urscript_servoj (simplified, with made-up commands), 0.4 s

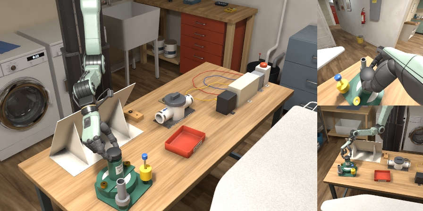R joints 27 15 90 16 -59 26, 694 -206 1029, 38 38 -84, 71 -70 0, 34, tips 20 19 149, 20 89 150, 8 55 75, -14 51 68. Torso joints 831. Base. Camera 1600 -531 1819, -73 43 -53, 51 86 -1
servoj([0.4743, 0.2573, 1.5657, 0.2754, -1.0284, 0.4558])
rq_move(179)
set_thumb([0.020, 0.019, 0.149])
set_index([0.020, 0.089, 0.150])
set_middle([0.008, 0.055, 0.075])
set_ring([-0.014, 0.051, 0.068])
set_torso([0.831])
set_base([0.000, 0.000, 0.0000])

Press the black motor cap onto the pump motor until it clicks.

servoj([0.4745, 0.2545, 1.5409, 0.2796, -1.0086, 0.4492])
rq_move(214)
set_thumb([0.021, 0.034, 0.146])
set_index([0.022, 0.074, 0.147])
set_ring([-0.014, 0.051, 0.067])
set_base([0.000, 0.000, 0.0002])
